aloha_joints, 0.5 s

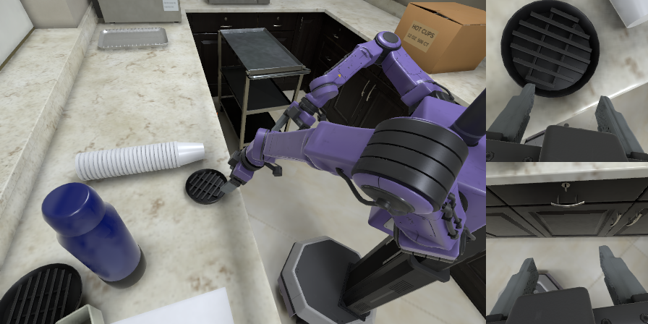R joints 113 43 71 122 72 55 -166, 469 -15 79, 34 46 -82, 81 -58 0, 77. L joints 152 27 19 119 -70 -39 90, 533 228 52, 45 4 -89, 22 -97 6, 77. Torso joints 725. Camera 302 627 636, 29 -61 -74, -86 -50 7
[2.646, 0.470, 0.327, 2.079, -1.229, -0.678, 1.567, 0.82, 1.978, 0.746, 1.235, 2.131, 1.259, 0.953, -2.898, 0.82, 0.725]

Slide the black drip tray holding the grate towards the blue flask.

[2.582, 0.212, 0.371, 1.930, -0.921, -0.842, 1.934, 0.82, 1.976, 0.746, 1.235, 2.130, 1.258, 0.952, -2.898, 0.82, 0.726]
